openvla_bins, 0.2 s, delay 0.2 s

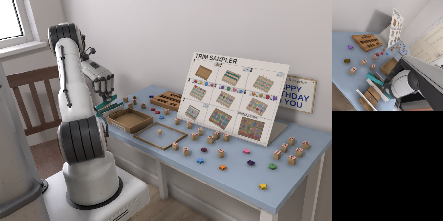R -281 -57 1440, 9 92 39, 86 12 -50, 0, tips 22 57 176, 23 75 178, 9 63 90, -15 60 80, -31 59 73. Base. Camera 623, -8 -90 -43

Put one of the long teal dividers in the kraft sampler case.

142 135 110 124 87 109 1 128 128 128 128 128 128 128 128 128 128 128 128 128 128 128 128 128 128
